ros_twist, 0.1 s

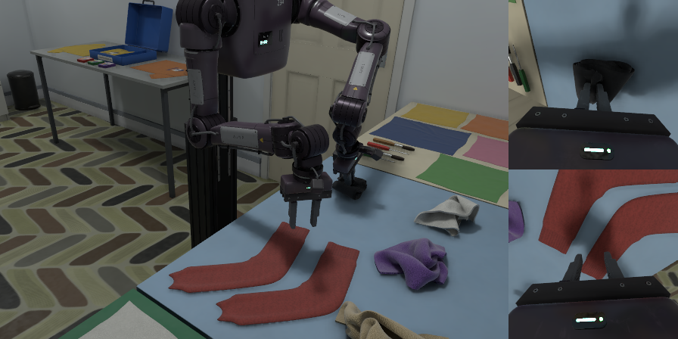R 450 -288 873, 0 0 -100, -66 -75 0, 41. L 400 81 821, -4 42 -91, -1 -91 -42, 11. Base. Camera 855 -1029 1425, -54 72 -45, 79 61 2

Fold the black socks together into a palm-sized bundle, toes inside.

right_twist: {linear: {x: 0.000, y: 0.000, z: 0.000}, angular: {x: 0.00, y: 0.00, z: 0.00}}
right_gripper: {position: 0.041}
left_twist: {linear: {x: 0.000, y: -0.005, z: -0.002}, angular: {x: 0.02, y: 0.02, z: 0.01}}
left_gripper: {position: 0.022}
cmd_vel: {linear: {x: 0.000, y: 0.000}, angular: {z: 0.00}}
